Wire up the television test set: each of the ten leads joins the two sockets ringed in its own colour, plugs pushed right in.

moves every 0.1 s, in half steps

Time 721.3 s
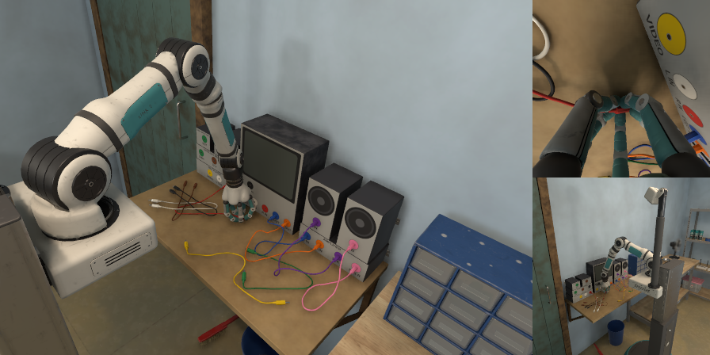C533 R490707501515599499576488436016t500486646i509496645m513517646r491509646l484496646e456556458

Rt500519488i475510480r520477478l528507480
hold
Rr520477479
hold
R499502496
R500498494500500503500
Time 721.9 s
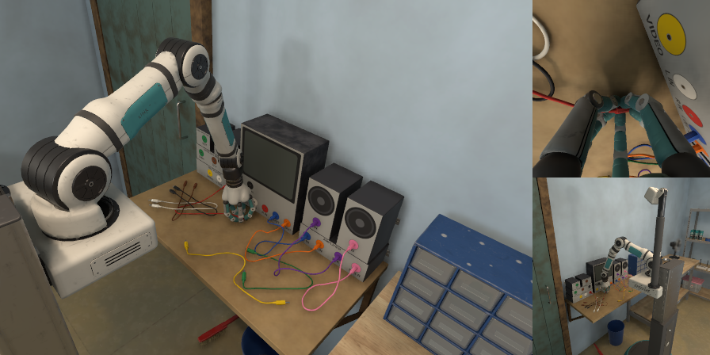C533 R490707501515599499576488436016t500487646i509496645m513517646r491509646l485496646e456556458

R503494492500500508500
R506488486500500514500m482478483r521478479l528506480
R509478483501500518500
R513470479501500518500i475511480m484485488l528504481
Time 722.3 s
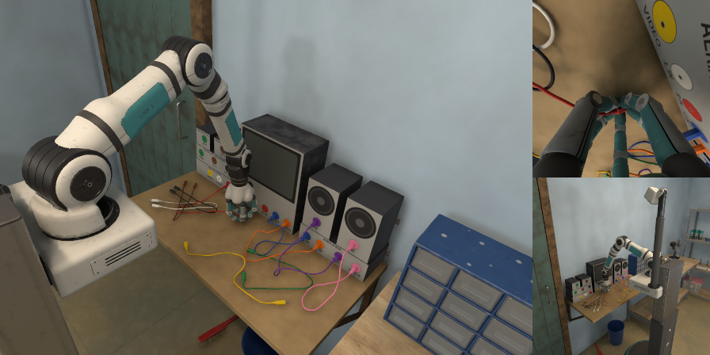C533 R492703499505600499577496436012t500487645i509496646m511512644r491509647l485497645e459554455

R520462475504500513500
R522460468
R523458464
R525460462499498501500t499518488i474511479m484486487r521478478l528503480
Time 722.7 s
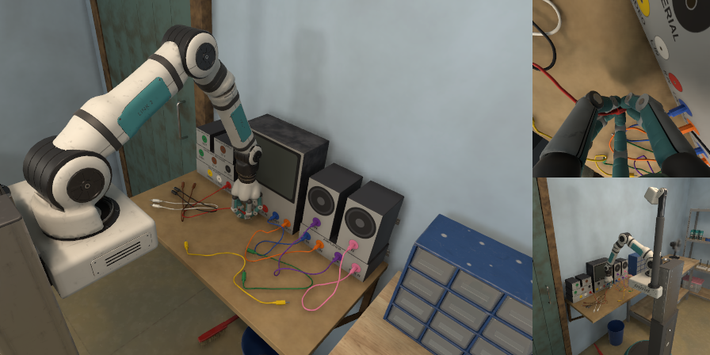C533 R496695492501600501577500436012t500487645i509496646m511512645r491509647l486497645e462547449

R526464458
R528466460
R530468460t499518488m484487488r522478478l528502481
R529472458
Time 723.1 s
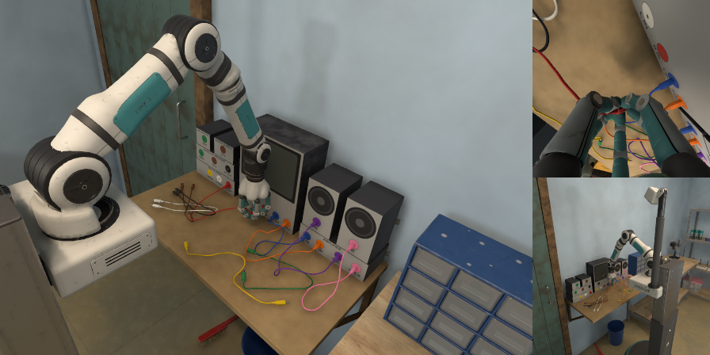C533 R503688483500600500577500437011t500489644i510497646m509513645r491508647l487495645e464541442

R528476462
R523482469
R516488479i474508480m487485488r524479478l527505481
R510492487
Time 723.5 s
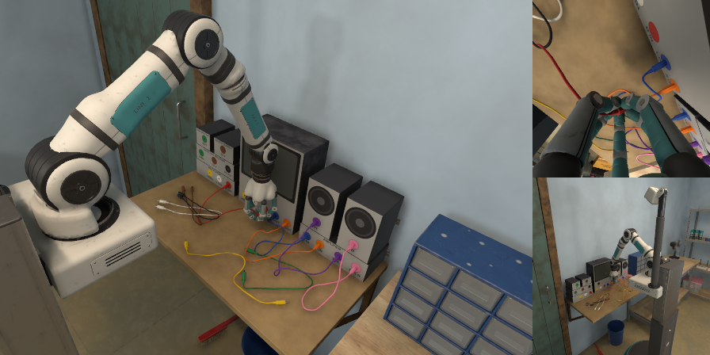C533 R507685478500600500577500437011t500488645i509497645m508514645r490509647l487495645e466538437

R504496493
hold
hold
Ri474507479r525480477
hold
